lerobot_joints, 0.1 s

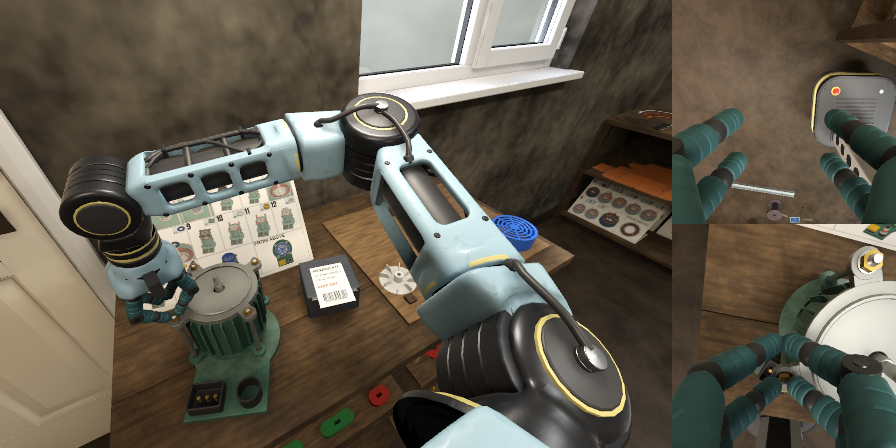R joints 112 34 -105 100 97 -81 163, 499 -112 193, 18 -3 -98, -15 -99 0, 0, tips 18 -8 131, 19 6 131, -19 10 131, -19 -10 130. L joints 129 102 -101 128 -79 115 -60, 301 401 242, 1 0 -100, 0 -100 0, 56, tips 19 36 131, 19 -36 131, -19 -37 131, -19 36 131. Torso joints 621. Base. Head -49 37. Camera 107 -64 575, 52 -60 -61, -76 -65 0
{"right_j1.pos": 111.7, "right_j2.pos": 33.7, "right_j3.pos": -105.3, "right_j4.pos": 100.2, "right_j5.pos": 97.1, "right_j6.pos": -81.0, "right_j7.pos": 163.0, "right_grip.pos": 0, "right_thumb_x.pos": 18.5, "right_thumb_y.pos": -7.5, "right_thumb_z.pos": 130.9, "right_index_x.pos": 18.6, "right_index_y.pos": 5.6, "right_index_z.pos": 130.5, "right_middle_x.pos": -18.6, "right_middle_y.pos": 9.8, "right_middle_z.pos": 130.7, "right_ring_x.pos": -18.6, "right_ring_y.pos": -9.6, "right_ring_z.pos": 130.3, "left_j1.pos": 128.6, "left_j2.pos": 102.3, "left_j3.pos": -101.1, "left_j4.pos": 128.4, "left_j5.pos": -78.9, "left_j6.pos": 115.3, "left_j7.pos": -60.4, "left_grip.pos": 50, "left_thumb_x.pos": 18.8, "left_thumb_y.pos": 36.0, "left_thumb_z.pos": 131.0, "left_index_x.pos": 18.6, "left_index_y.pos": -36.4, "left_index_z.pos": 130.9, "left_middle_x.pos": -18.6, "left_middle_y.pos": -36.5, "left_middle_z.pos": 130.9, "left_ring_x.pos": -18.6, "left_ring_y.pos": 36.3, "left_ring_z.pos": 131.0, "t1.pos": 621.0, "forward.pos": 0.0, "left.pos": 0.0, "turn_left.pos": 0.0, "pan.pos": -49.4, "tilt.pos": 37.5}

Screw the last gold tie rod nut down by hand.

{"right_j1.pos": 111.4, "right_j2.pos": 33.5, "right_j3.pos": -105.5, "right_j4.pos": 100.1, "right_j5.pos": 97.2, "right_j6.pos": -80.9, "right_j7.pos": 162.8, "right_grip.pos": 0, "right_thumb_x.pos": 18.5, "right_thumb_y.pos": -9.1, "right_thumb_z.pos": 130.4, "right_index_x.pos": 18.6, "right_index_y.pos": 6.0, "right_index_z.pos": 130.1, "right_middle_x.pos": -18.6, "right_middle_y.pos": 8.8, "right_middle_z.pos": 130.2, "right_ring_x.pos": -18.6, "right_ring_y.pos": -8.6, "right_ring_z.pos": 129.7, "left_j1.pos": 128.5, "left_j2.pos": 102.1, "left_j3.pos": -101.1, "left_j4.pos": 128.2, "left_j5.pos": -78.8, "left_j6.pos": 115.3, "left_j7.pos": -60.4, "left_grip.pos": 50, "left_thumb_x.pos": 18.8, "left_thumb_y.pos": 36.2, "left_thumb_z.pos": 131.0, "left_index_x.pos": 18.6, "left_index_y.pos": -36.6, "left_index_z.pos": 130.9, "left_middle_x.pos": -18.6, "left_middle_y.pos": -36.7, "left_middle_z.pos": 130.9, "left_ring_x.pos": -18.6, "left_ring_y.pos": 36.1, "left_ring_z.pos": 131.0, "t1.pos": 620.7, "forward.pos": 0.2, "left.pos": 0.0, "turn_left.pos": 0.0, "pan.pos": -49.3, "tilt.pos": 37.5}
